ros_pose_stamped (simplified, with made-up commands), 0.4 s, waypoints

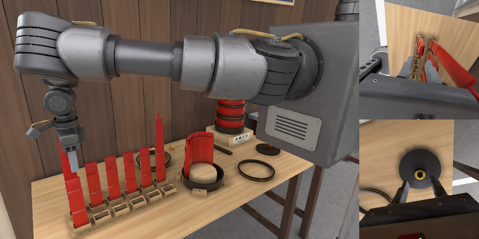R 498 -467 77, -1 0 -100, -1 -100 0, 54. L 494 560 259, 0 0 -100, 100 -6 0, 35. Base. Camera -191 620 631, 78 -52 -35, -56 -83 0
right_pose: {position: {x: 0.4980, y: -0.4674, z: 0.0765}, orientation: {x: 1.000, y: -0.005, z: -0.003, w: 0.000}}
right_gripper: {position: 0.0539}
left_pose: {position: {x: 0.4943, y: 0.5602, z: 0.2591}, orientation: {x: 0.729, y: 0.685, z: -0.003, w: 0.000}}
left_gripper: {position: 0.0350}
base: {forward: 0.0000, left: 0.0000, turn_left: 0.000}

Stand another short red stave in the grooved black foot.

right_pose: {position: {x: 0.4981, y: -0.4678, z: 0.0761}, orientation: {x: 1.000, y: -0.005, z: -0.003, w: 0.000}}
left_pose: {position: {x: 0.4991, y: 0.5724, z: 0.2405}, orientation: {x: 0.711, y: 0.703, z: 0.001, w: 0.001}}
